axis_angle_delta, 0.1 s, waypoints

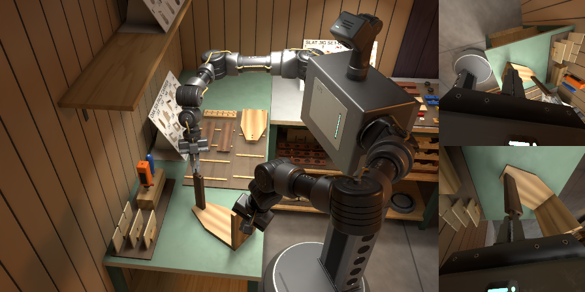R 569 -149 239, 6 37 -93, -99 14 0, 6. L 499 223 307, 20 -23 -95, 63 -72 31, 0. Base. Camera 745 919 1264, -19 -74 -65, -96 27 -3

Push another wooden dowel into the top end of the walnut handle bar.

right position: 0.1 -0.2 -0.2; rotation: -0.54 -0.25 0.80 0.7; gripper: 0.0
left position: 0.1 0.0 0.0; gripper: 0.5
base: 0.0 0.0 0.0
